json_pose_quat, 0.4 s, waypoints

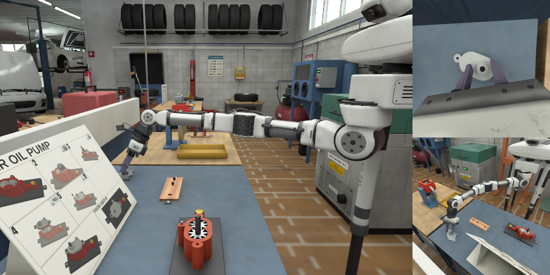R 1005 -201 36, 47 15 -87, 30 -95 -1, 40. Base. Camera 605 741 383, 8 -97 -23, -100 -8 0
{"arm": {"position": [1.005, -0.201, 0.036], "rotation": [0.042, -0.956, -0.144, -0.253], "gripper": 0.040}, "base": [0.000, 0.000, 0.000]}

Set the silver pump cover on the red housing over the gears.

{"arm": {"position": [1.005, -0.201, 0.025], "rotation": [0.038, -0.956, -0.145, -0.253]}}
